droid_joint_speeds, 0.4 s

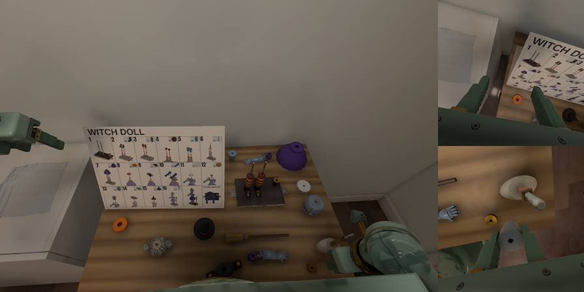R joints -36 25 7 136 62 -117 -129, 171 -325 83, -1 -1 -100, 1 -100 1, 32. L joints 66 84 -62 122 101 -90 -114, 426 395 324, 35 0 -94, 1 -100 1, 67. Torso joints 390. Base. Head -3 52. Camera 123 -4 680, 61 -4 -79, -6 -100 0

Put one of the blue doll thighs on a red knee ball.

[1.00, 0.18, -0.76, 0.06, 1.03, -1.31, 1.20, 1.00, 0.00, 0.00, 0.00, 0.00, 0.00, -0.01, 0.01, 0.39, 0.000, 0.000, 0.000, 0.000, 0.00, 0.00]
